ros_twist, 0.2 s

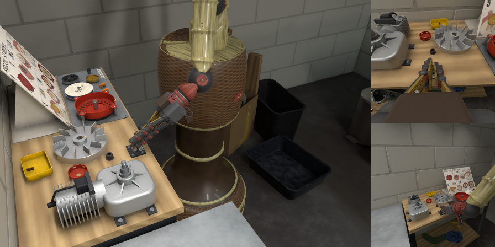R 166 -554 44, -35 -73 -59, -91 43 1, 3. Base. Camera 831 -1110 718, -52 62 -58, 77 64 0

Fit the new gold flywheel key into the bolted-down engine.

twist: {linear: {x: 0.001, y: 0.000, z: 0.038}, angular: {x: 0.00, y: 0.00, z: 0.00}}
gripper: {position: 0.000}
cmd_vel: {linear: {x: 0.000, y: 0.000}, angular: {z: 0.00}}
